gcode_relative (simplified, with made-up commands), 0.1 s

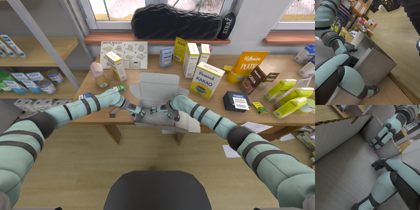R 506 -22 762, 9 -2 -100, 25 97 1, 81, tips 17 -26 94, 17 103 95, 2 104 94. L 487 119 783, 10 -6 -99, 9 99 -5, 29, tips 12 -18 104, 18 -61 105, 3 -59 105. Base. Head 0 48. Camera 111 0 1397, 60 0 -80, 0 -100 0

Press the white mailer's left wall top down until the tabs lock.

T1 M100 (thumb) 0.1 -1.6 0.0
T1 M100 (index) 0.0 1.7 -0.6
T2 G91 G1 X0.3 Y-0.2 Z10.9 A0.0 B0.0 C0.0 S28.2
